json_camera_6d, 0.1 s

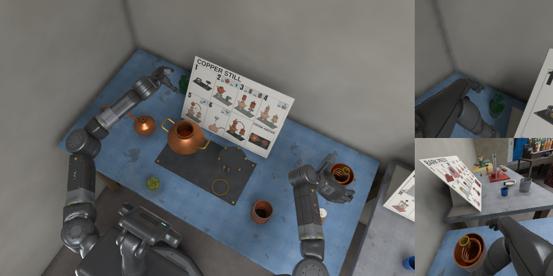R 486 158 1215, 48 -17 86, 67 70 -24, 96, tips 15 -17 120, 21 111 121, 4 111 122, -13 112 119, -28 109 99. L -145 -244 1407, 55 19 81, 31 86 -41, 94, tips 15 8 124, 24 -102 126, 6 -102 126, -10 -40 66, -22 -39 60. Base. Camera 1294, 0 -43 -90
{"right": {"position": [0.486, 0.158, 1.215], "rotation": [0.564, -0.693, -0.449, 0.671, 0.702, -0.239], "gripper": 0.096, "thumb": [0.015, -0.017, 0.120], "index": [0.021, 0.111, 0.121], "middle": [0.004, 0.111, 0.122], "ring": [-0.013, 0.112, 0.119], "little": [-0.028, 0.109, 0.099]}, "left": {"position": [-0.145, -0.244, 1.407], "rotation": [0.773, -0.478, -0.417, 0.311, 0.859, -0.407], "gripper": 0.094, "thumb": [0.015, 0.008, 0.124], "index": [0.024, -0.102, 0.126], "middle": [0.006, -0.102, 0.126], "ring": [-0.010, -0.040, 0.066], "little": [-0.022, -0.039, 0.060]}, "base": [0.000, 0.000, 0.000]}

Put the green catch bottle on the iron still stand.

{"right": {"position": [0.486, 0.158, 1.215], "rotation": [0.564, -0.693, -0.449, 0.671, 0.702, -0.240], "gripper": 0.096, "thumb": [0.015, -0.017, 0.120], "index": [0.021, 0.111, 0.121], "middle": [0.004, 0.111, 0.122], "ring": [-0.013, 0.113, 0.119], "little": [-0.028, 0.110, 0.099]}, "left": {"position": [-0.138, -0.254, 1.452], "rotation": [0.784, -0.472, -0.403, 0.311, 0.861, -0.403], "gripper": 0.094, "thumb": [0.015, 0.008, 0.124], "index": [0.024, -0.102, 0.126], "middle": [0.006, -0.101, 0.126], "ring": [-0.010, -0.040, 0.065], "little": [-0.021, -0.039, 0.060]}, "base": [0.000, 0.000, 0.000]}
